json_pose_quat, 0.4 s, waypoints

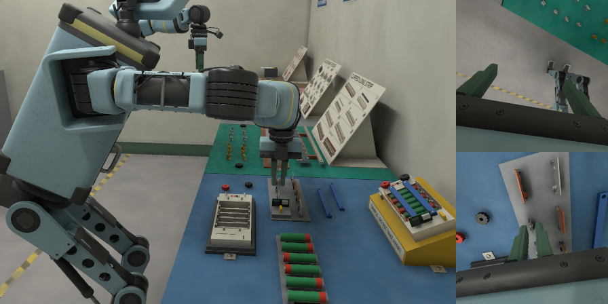R 523 -202 837, 0 -1 -100, 98 -22 0, 14. L 365 446 1071, 0 0 -100, 0 -100 0, 110. Base. Camera 220 -1155 1257, 16 93 -32, 99 -16 2
{"right": {"position": [0.523, -0.202, 0.837], "rotation": [0.001, 0.782, 0.624, -0.003], "gripper": 0.014}, "left": {"position": [0.365, 0.446, 1.071], "rotation": [0.000, -1.000, 0.000, 0.001], "gripper": 0.110}, "base": [0.000, 0.000, 0.000]}

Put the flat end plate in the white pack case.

{"right": {"rotation": [0.000, 0.783, 0.622, -0.001], "gripper": 0.002}, "left": {"position": [0.365, 0.446, 1.072], "rotation": [0.000, -1.000, 0.000, 0.000]}}
